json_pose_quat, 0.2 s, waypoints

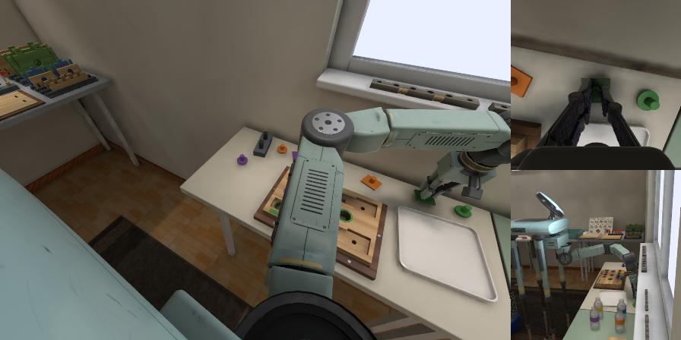R 801 -195 41, 18 4 -98, 22 -97 0, 14. Base. Camera 224 43 514, 58 37 -73, 54 -84 0
{"arm": {"position": [0.801, -0.195, 0.041], "rotation": [0.012, -0.989, -0.112, -0.095], "gripper": 0.014}, "base": [0.000, 0.000, 0.000]}

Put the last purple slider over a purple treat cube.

{"arm": {"position": [0.793, -0.190, 0.073], "rotation": [0.011, -0.989, -0.112, -0.095], "gripper": 0.008}}
